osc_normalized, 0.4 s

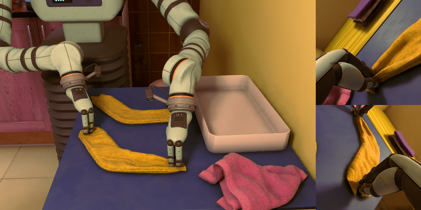R 519 91 814, 7 2 -100, 92 38 7, 0, tips 12 31 106, 18 40 105, 3 40 106. L 660 306 814, 7 -1 -100, -99 9 -7, 0, tips 13 -32 105, 18 -43 106, 4 -39 105. Base. Camera 1234 259 1271, -88 2 -48, 2 100 -1

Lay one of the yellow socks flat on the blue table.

[0.003, -0.001, 0.095, 0.000, 0.000, 0.000, 1.00, 0.000, 0.000, 0.000, 0.000, 0.000, 0.000, 0.000, 0.000, 0.000, 0.001, 0.002, 0.088, 0.000, 0.000, 0.000, 1.00, 0.000, 0.000, 0.000, 0.000, 0.000, 0.000, 0.000, 0.000, 0.000, 0.000, 0.000, 0.000]
